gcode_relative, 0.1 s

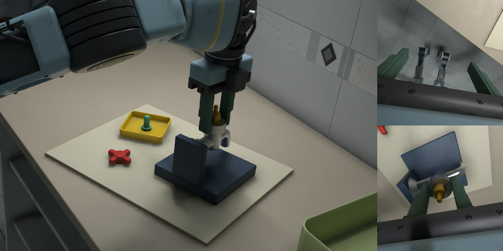R 569 -492 120, 0 -1 -100, 99 -15 0, 40. L 427 7 290, 0 0 -100, 0 -100 0, 110. Base. Camera -211 -945 603, 73 48 -48, 59 -80 10

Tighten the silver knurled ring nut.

T1 G91 G1 X-0.1 Y-0.1 Z0.0 A0.4 B-0.2 C-12.3 S30.8
